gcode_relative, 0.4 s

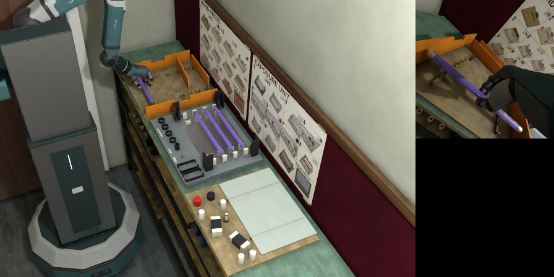R 75 -404 880, 0 -11 -99, 0 -99 11, 11, tips 15 33 124, 21 59 125, 4 60 125. Base. Camera -1677 70 2225, 67 -30 -68, -41 -91 0

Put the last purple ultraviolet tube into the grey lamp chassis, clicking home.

G91 G1 X2.4 Y-58.8 Z52.1 A3.7 B-0.1 C0.5 S0.0
